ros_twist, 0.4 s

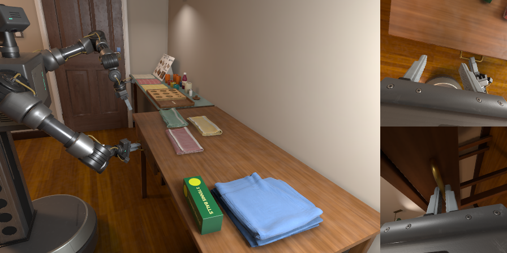R 566 5 676, 88 44 -16, -17 -1 -99, 10. L 545 156 883, 34 1 -94, 1 -100 0, 70. Base. Camera 379 -1192 1353, 37 84 -41, 92 -38 6

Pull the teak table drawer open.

right_twist: {linear: {x: -0.143, y: -0.004, z: 0.000}, angular: {x: 0.00, y: 0.00, z: 0.00}}
right_gripper: {position: 0.001}
left_twist: {linear: {x: 0.000, y: 0.000, z: 0.000}, angular: {x: 0.00, y: 0.00, z: 0.00}}
left_gripper: {position: 0.070}
cmd_vel: {linear: {x: 0.000, y: 0.000}, angular: {z: 0.000}}
